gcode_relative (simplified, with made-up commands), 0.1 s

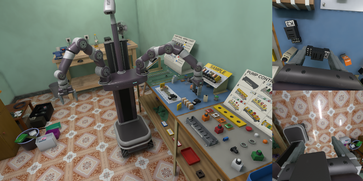R 241 -496 141, 0 0 -100, 0 -100 0, 94. L 454 518 49, 1 0 -100, -99 14 -1, 71. Base. Camera 1386 -256 776, -83 22 -51, 31 94 -10

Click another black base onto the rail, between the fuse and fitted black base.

T2 G91 G1 X-11.7 Y-14.3 Z10.1 A-0.1 B0.1 C7.5 S61.2
